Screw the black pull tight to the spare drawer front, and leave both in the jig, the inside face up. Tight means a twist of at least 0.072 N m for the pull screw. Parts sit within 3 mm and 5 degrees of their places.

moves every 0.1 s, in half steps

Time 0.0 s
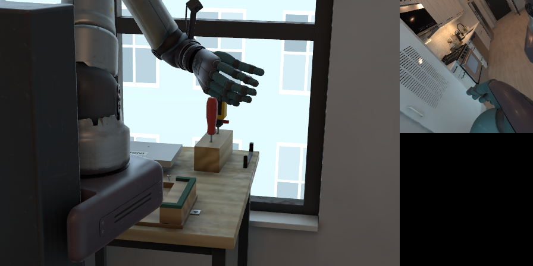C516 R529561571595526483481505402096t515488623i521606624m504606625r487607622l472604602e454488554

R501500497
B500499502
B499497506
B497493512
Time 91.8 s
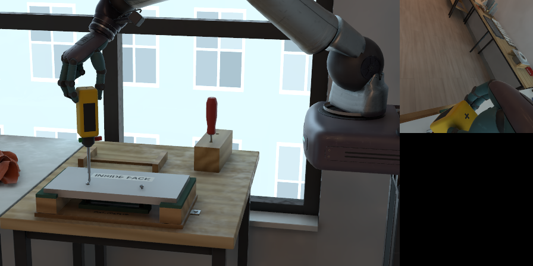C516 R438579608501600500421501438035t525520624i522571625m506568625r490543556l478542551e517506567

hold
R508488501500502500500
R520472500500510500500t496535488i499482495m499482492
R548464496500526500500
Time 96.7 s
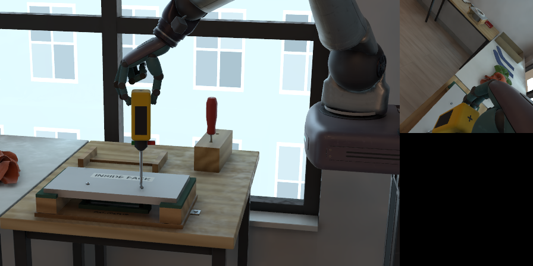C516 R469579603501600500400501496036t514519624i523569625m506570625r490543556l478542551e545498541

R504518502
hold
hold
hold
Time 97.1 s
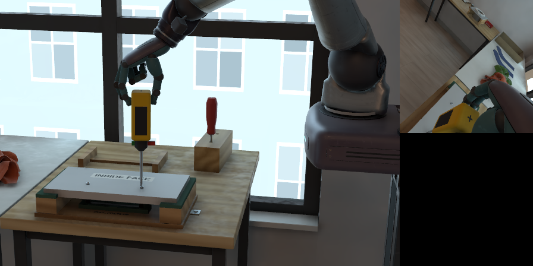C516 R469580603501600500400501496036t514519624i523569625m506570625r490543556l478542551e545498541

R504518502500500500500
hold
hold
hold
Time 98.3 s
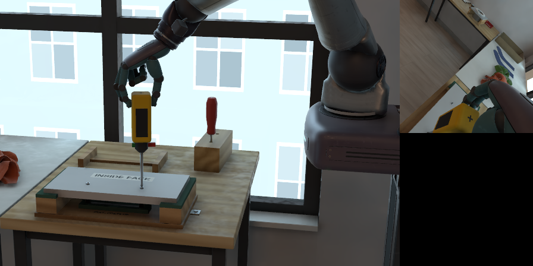C516 R469581602500600500400500496036t511519624i524569625m506571625r490543556l478542551e545498541

hold
hold
Rt515537489i498487496m499479493
Rt520537488m498479492
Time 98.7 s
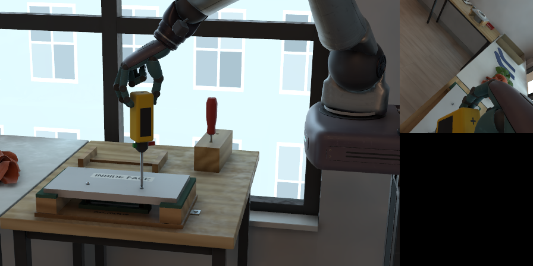C516 R469581602500600500400500494034t500519622i524564624m508571625r490543556l478542551e545498542

Rt525538488i498491497
hold
Rt528539488i498491497m497478492
hold
R505500505500504498500t529539487i498490497
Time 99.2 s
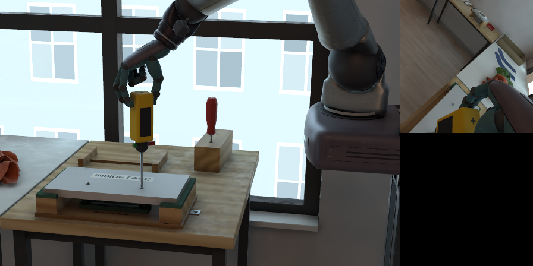C516 R469581602500600500400500493034t501519623i524565624m508571625r490543556l478542551e545498542

R505492505500498498500
R504490504500470498500
R504490504500440498500
R502490502500414500500
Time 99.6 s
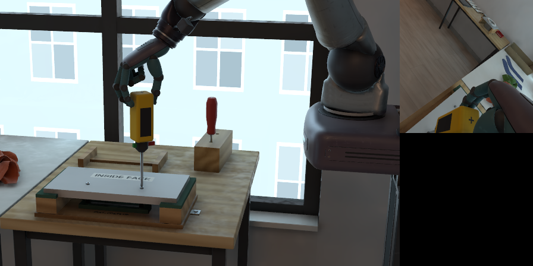C516 R469580603501600500403501476036t508519624i524567625m508571625r490543556l478542551e543495547

R502490502500404500500t522539486i497486495e443486577
R504490500500404500500e441500567
R504490500500414500500t510538486i498483494m499482492
R504490502498442500500t503537487m499484493
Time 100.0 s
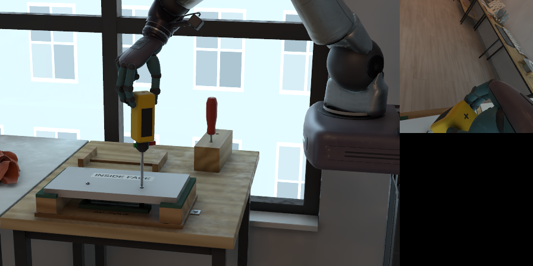C516 R469580602501600501432501427034t530520624i522571625m506566624r490543556l478542551e533494560

R504492504498472500500t497535488i499481494m499486494
Rt492535489m500488495
Rt491535489i500481495
Rt490535489
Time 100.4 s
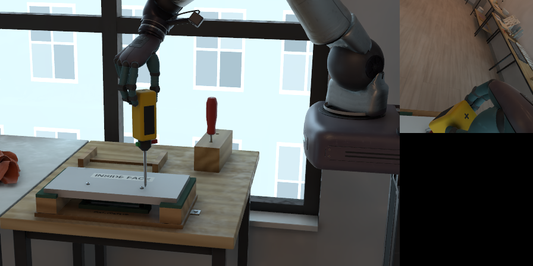C516 R470579603500600501442501419033t529520624i521571625m505566625r490543556l478542551e531494562

hold
Rt492535488
R502498502500498500500t494536488i499481495m500484493
R502498500500492500500
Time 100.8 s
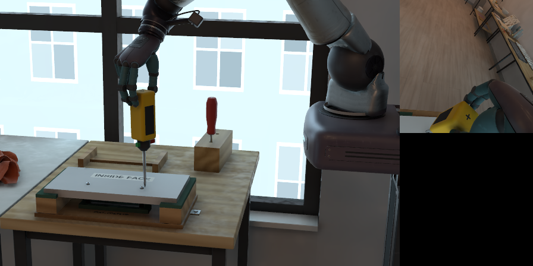C516 R470579603501600501442501419035t521520625i523571625m505569625r490543556l478542551e531494562

R502498500500490500500t496535488m500482492
R502496502500492500500
hold
hold
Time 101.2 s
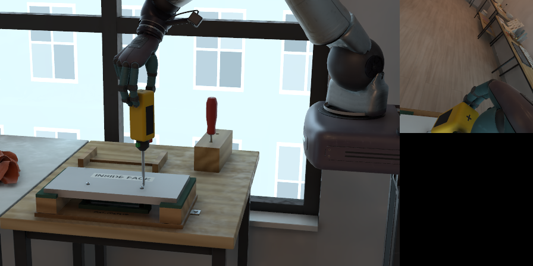C516 R469579602501600501446501416036t517519625i523570625m506570625r490543556l478542551e530494563

Rt500536488i499483495
hold
R505486507500502500500
R506468519500504500500
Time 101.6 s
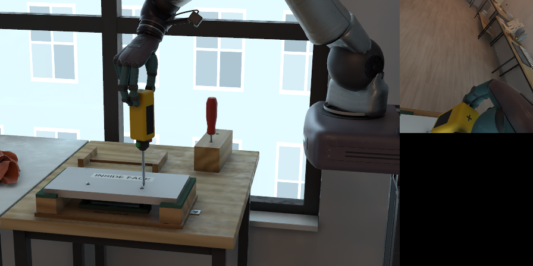C516 R470579603501600501445501416036t516519625i524570625m506570625r490543556l478542551e530494563

R512460549500514500500
R518470586500524500500
R524486618500534500500
R527494632500538500500
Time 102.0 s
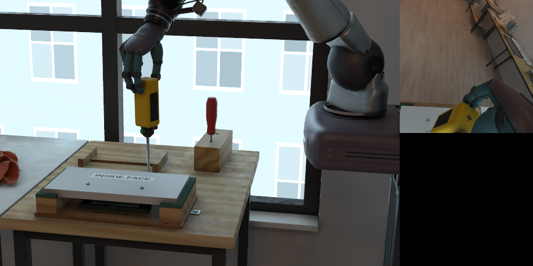C516 R472574615501600501436501423036t516519625i524570625m506570625r490543556l478542551e530492568

R528498636500540500500e460514557
R528498634500540500500
R528498634500538500500
R528496634500538500500
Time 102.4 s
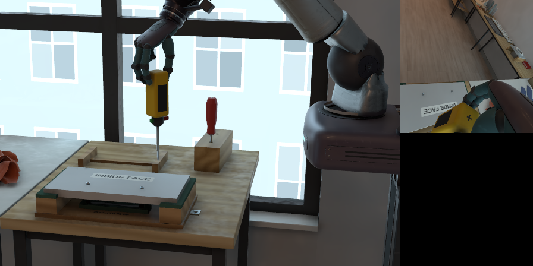C516 R476574638501600500420501441036t515519625i524570625m506570625r490543556l478542551e523495579

R528496636502538500500
R528496634502540500500
R528498634502540500500
R528498634500540500500
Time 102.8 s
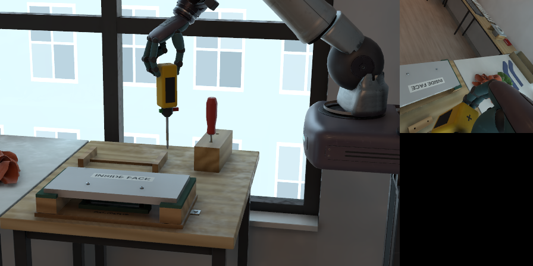C516 R481574661501600500408501461036t515519625i524570625m506570625r490543556l478542551e518498592

R528498634500540500500e475532583
R528496634500538500500
R527496632502538500500
R529496629502538500500
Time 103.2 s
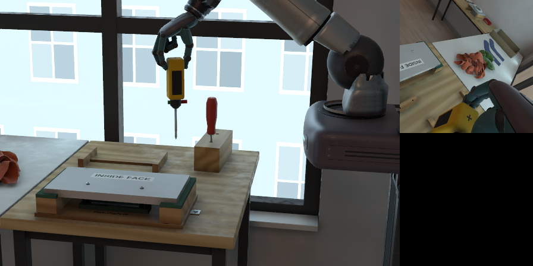C516 R485574684502600499401502483036t515519625i524570625m506570625r490543556l478542551e515503607

R542498620502538500500
R564500603502536500500
R586500585500534502500
R607500568500532502500
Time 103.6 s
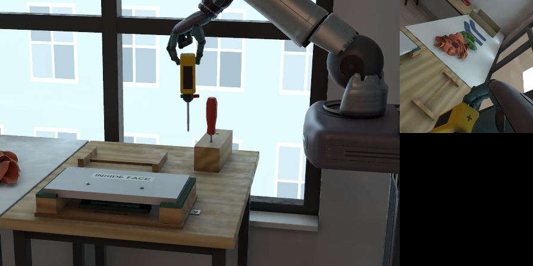C516 R494574703502600499400502505036t515519625i524570625m506570625r490543556l478542551e516506620

R613500555502528500500
R606500544502524500500e516502536
R580504531502518500500
R550510518500512500500
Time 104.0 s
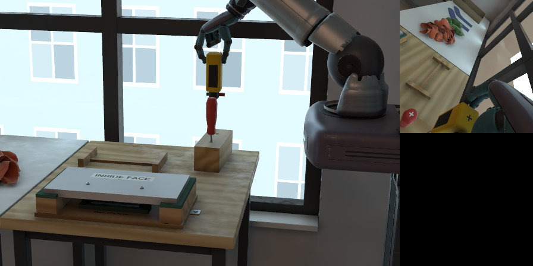C516 R512575712501600499402501521036t515519625i524570625m506570625r490543556l478542551e519506627

R525510509
R512506503
hold
hold
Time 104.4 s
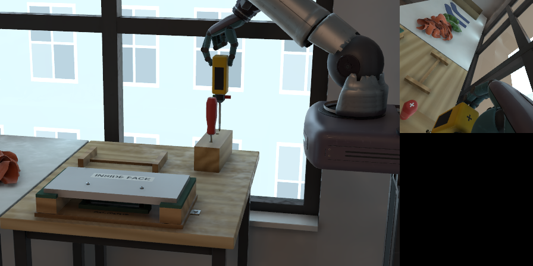C516 R515577714501600499403501523036t515519625i524570625m506570625r490543556l478542551e519507629

Rt500536488i498484496m499480492
hold
hold
hold
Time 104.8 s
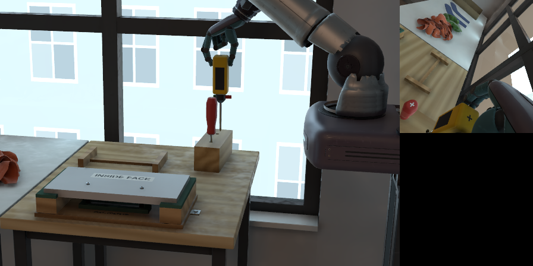C516 R515577714501600499403501523036t513519624i523569626m506570626r490543556l478542551e519507629

R499496494
hold
hold
Rt503536488m499479491
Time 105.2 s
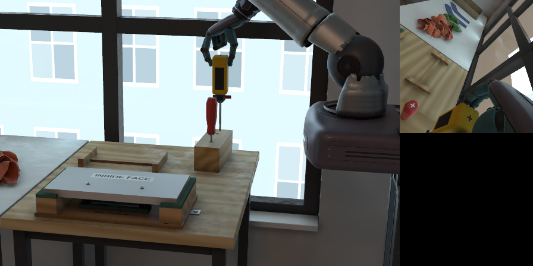C516 R515577713501600499403501523036t513519624i523569626m506571626r490543556l478542551e519507628

hold
hold
R498500496500500502500
R495502495502500504500
R495504495
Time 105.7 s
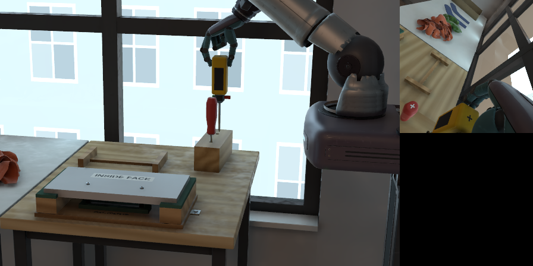C516 R515577713500600500403501523036t513519624i523569626m506570626r490543556l478542551e519507628

R500506496t504536488
R502508498
R502512498
R502526498
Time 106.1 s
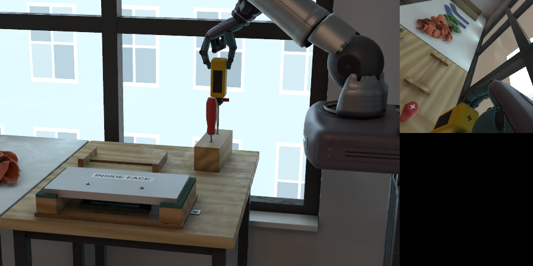C516 R514579713500600500403500523036t514519625i523569626m506570626r490543556l478542551e519507628

R502542498
R502554498
R502558500
R502554498
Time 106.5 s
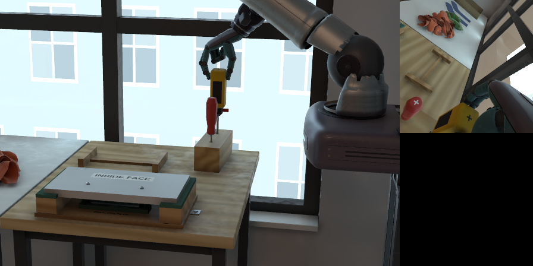C516 R514588713500600500403500523036t514519625i523569626m506570626r490543556l478542551e517511630

R504548498
R502530498
hold
hold
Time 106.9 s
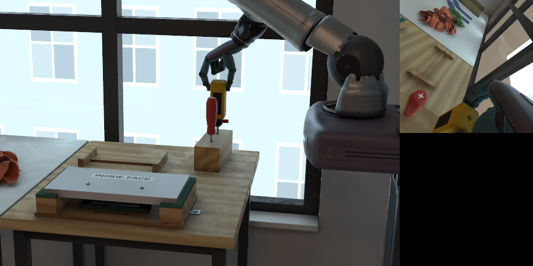C516 R514595713500600500403500523036t514519625i523569626m506570626r490543556l478542551e516513631

hold
R502498498t503528493i499488497m499484494
Rt501510498i500496499m500494498
Rt500499500i500501500m500501500
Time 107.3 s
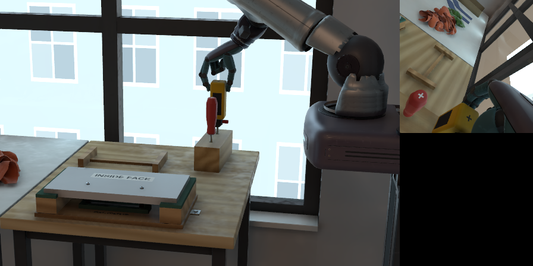C516 R514595713500600500403500523038t515518625i524570626m506571626r490543556l478542551e516514631

Rt499497500i500503500m500503500
Rt499496500i500505500m500505500
Rt500487499i500516499m500516499r500499504l501498503
Rt500489500i500515500l500499503
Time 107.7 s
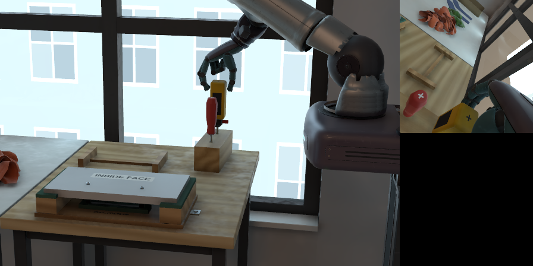C516 R514595713500600500403500523058t514509624i524581625m506582626r490542558l478541552e516513631

Rt501493500i500510500m500509500r500498507l501498505
Rt501499500m500502500r500499504l500499503
Rt500501500r500500502
Rr500500502l500500502
Rt500501500r500499503
